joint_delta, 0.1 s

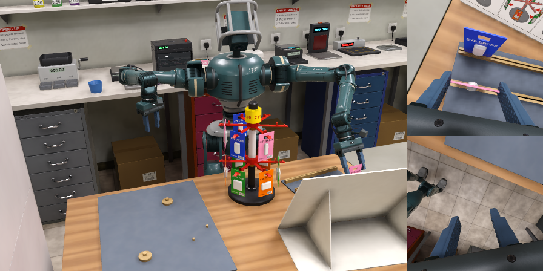R joints 142 79 -128 106 -77 100 161, 379 -422 248, -1 1 -100, 70 -72 -1, 46. L joints 103 54 -123 86 -110 49 -118, 605 389 99, 50 16 -85, 31 -95 0, 72. Torso joints 489. Base. Camera 1918 -321 907, -90 7 -42, 9 100 -3

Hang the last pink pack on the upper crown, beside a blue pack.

L498500500500498498502500
